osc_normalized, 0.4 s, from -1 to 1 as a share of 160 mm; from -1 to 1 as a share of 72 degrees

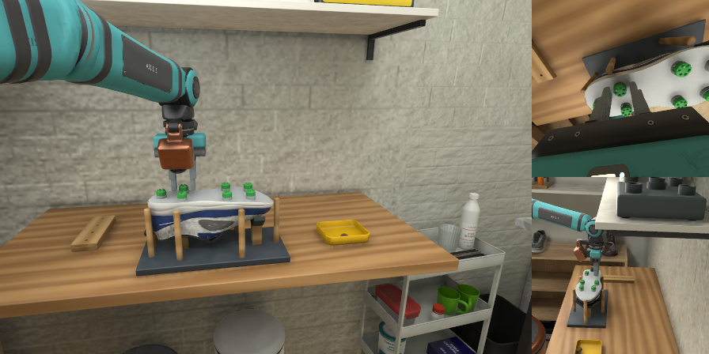R 651 -10 167, 0 0 -100, 22 -98 0, 32. Camera -71 -269 398, 96 8 -27, 9 -100 1

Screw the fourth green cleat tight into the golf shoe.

[0.000, 0.003, 0.005, 0.001, 0.001, 0.646, 0.42]
